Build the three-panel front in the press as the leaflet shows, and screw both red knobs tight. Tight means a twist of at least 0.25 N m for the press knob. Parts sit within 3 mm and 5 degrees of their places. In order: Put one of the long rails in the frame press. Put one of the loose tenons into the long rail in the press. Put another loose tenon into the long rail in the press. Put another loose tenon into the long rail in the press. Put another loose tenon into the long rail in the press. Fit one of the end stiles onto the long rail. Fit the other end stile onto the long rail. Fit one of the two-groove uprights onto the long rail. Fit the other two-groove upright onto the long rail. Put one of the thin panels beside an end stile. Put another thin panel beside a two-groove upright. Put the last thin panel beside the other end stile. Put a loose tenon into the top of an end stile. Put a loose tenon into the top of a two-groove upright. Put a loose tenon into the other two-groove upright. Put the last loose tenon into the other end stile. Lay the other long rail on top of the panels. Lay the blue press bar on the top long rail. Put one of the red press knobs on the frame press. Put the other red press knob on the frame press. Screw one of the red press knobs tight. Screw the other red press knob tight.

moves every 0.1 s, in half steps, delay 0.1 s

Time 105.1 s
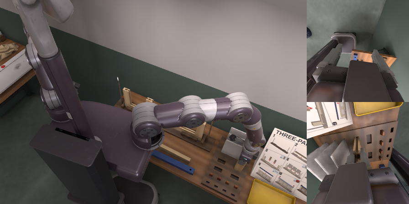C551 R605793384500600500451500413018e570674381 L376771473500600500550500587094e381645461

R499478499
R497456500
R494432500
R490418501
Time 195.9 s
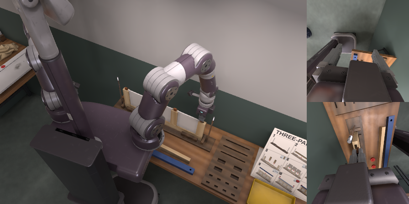C551 R557766431500600499450499413007e534645411 L376771473500600500550500587094e381646460

R499498499
hold
hold
hold
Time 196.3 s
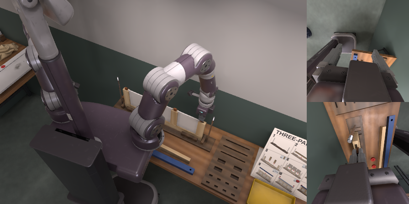C551 R557766431500600500450500413007e534645411 L376771473500600500550500587094e381646460

hold
hold
R500500497
R504502499
R507502499
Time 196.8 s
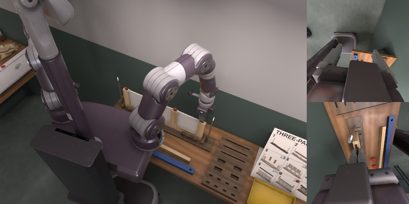C551 R557766431500600500450500413007e534645412 L376771473500600500550500587094e381646460

R510502499
R507504499
R504508499
R501510499
